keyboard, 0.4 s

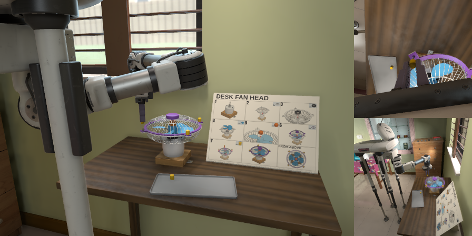R -142 267 1018, 0 100 0, -16 0 99, 14. Base. Camera 1234, -1 26 97, 100 2 0

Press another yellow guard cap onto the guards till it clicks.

> f25 w1 x14
